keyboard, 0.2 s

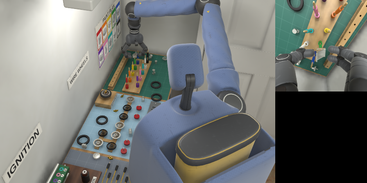R -11 1143 1640, 1 100 0, -99 1 -12, 38, tips 0 -31 159, 15 29 160, -15 30 160. Base. Camera 1249, 1 66 75, 100 -1 0

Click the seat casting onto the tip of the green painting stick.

> x17 thumb 0 11 1 index 0 -12 1 middle 0 -12 0
